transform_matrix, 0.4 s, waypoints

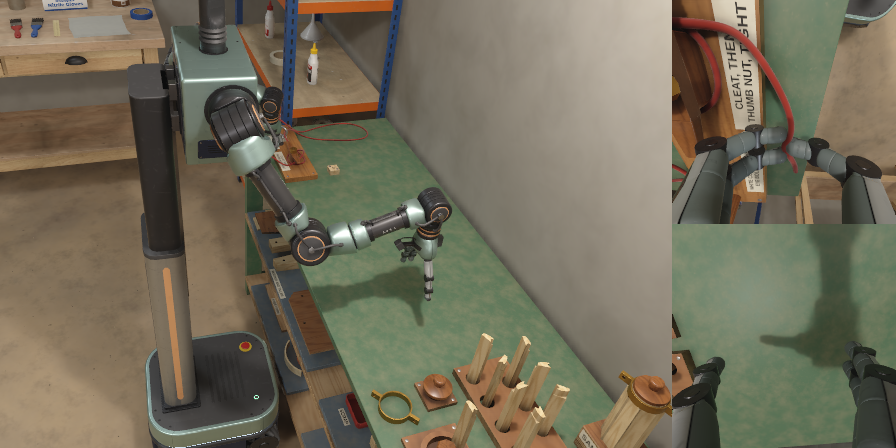R 529 -365 142, 0 0 -100, 0 100 0, 126, tips 0 -75 146, 12 74 147, -12 74 147. L 284 467 39, -1 23 -97, -100 -7 0, 0, tips 0 10 130, 12 -5 131, -12 -4 131. Base. Camera -105 -1415 1246, 27 73 -62, 96 -28 9
right matrix: -1.000 0.000 -0.002 0.529 0.000 1.000 0.000 -0.365 0.002 0.000 -1.000 0.142; gripper: 0.126; thumb: 0.000 -0.075 0.146; index: 0.012 0.074 0.147; middle: -0.012 0.074 0.147
left matrix: 0.073 -0.997 -0.014 0.284 -0.970 -0.074 0.232 0.467 -0.233 -0.004 -0.973 0.039; gripper: 0.000; thumb: 0.000 0.010 0.130; index: 0.012 -0.005 0.131; middle: -0.012 -0.004 0.131
base: 0.000 0.000 0.000

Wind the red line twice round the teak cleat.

right matrix: -1.000 0.000 -0.001 0.530 0.000 1.000 0.001 -0.365 0.001 0.001 -1.000 0.141
left matrix: 0.066 -0.998 -0.012 0.320 -0.966 -0.067 0.250 0.516 -0.250 -0.005 -0.968 0.045; thumb: 0.000 0.001 0.124; index: 0.012 0.001 0.128; middle: -0.012 0.004 0.127
base: 0.000 0.000 0.001
